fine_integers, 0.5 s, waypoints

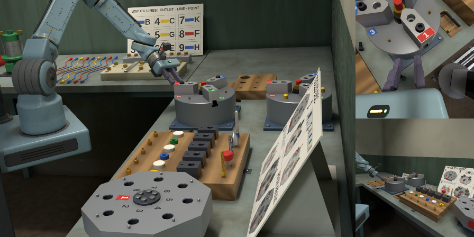R 524 -35 122, 20 -75 -63, -92 -36 14, 27. Base. Camera -165 -1643 622, 37 86 -35, 90 -43 -9
52392,-3482,12237,20287,-12837,8397,2702,0,0,0

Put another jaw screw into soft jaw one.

52406,-529,7670,25874,-8528,8748,2702,-1,1,-3
